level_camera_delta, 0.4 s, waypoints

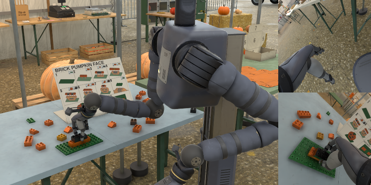R -270 684 1335, -1 100 -2, -63 1 78, 18, tips 14 23 124, 16 67 125, 7 45 63, -10 43 56, -22 42 51. L 69 728 890, 6 100 3, 97 -6 24, 96, tips 15 12 123, 21 -106 124, 4 -106 125, -13 -107 122, -28 -104 102. Base. Camera 1523, 0 34 94, 100 0 0

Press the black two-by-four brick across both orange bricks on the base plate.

R525466531500505500515t501489500i499512500m500498506r500498504l500499503 L500500500500500500500 B500500500
